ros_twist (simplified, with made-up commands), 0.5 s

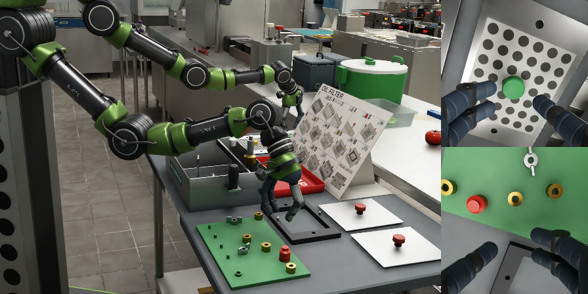R 756 -272 104, -1 1 -100, -82 57 1, 33, tips 0 -26 145, 12 25 147, -12 24 146. L 712 595 60, 0 0 -100, 70 72 0, 37, tips 0 27 145, 12 -26 147, -12 -26 147. Base. Camera 831 -1370 650, -19 92 -33, 98 21 2

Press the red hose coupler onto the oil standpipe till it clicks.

right_twist: {linear: {x: 0.034, y: -0.085, z: -0.044}, angular: {x: 0.00, y: 0.01, z: 0.01}}
right_gripper: {position: 0.033}
right_thumb: {thumb_x: 0.000, thumb_y: 0.000, thumb_z: 0.000}
right_index: {index_x: 0.000, index_y: 0.000, index_z: 0.000}
right_middle: {middle_x: 0.000, middle_y: 0.000, middle_z: 0.000}
left_twist: {linear: {x: 0.000, y: -0.001, z: 0.000}, angular: {x: 0.00, y: 0.00, z: 0.00}}
left_gripper: {position: 0.037}
left_thumb: {thumb_x: 0.000, thumb_y: 0.000, thumb_z: 0.000}
left_index: {index_x: 0.000, index_y: 0.000, index_z: 0.000}
left_middle: {middle_x: 0.000, middle_y: 0.000, middle_z: 0.000}
cmd_vel: {linear: {x: 0.000, y: 0.000}, angular: {z: 0.000}}
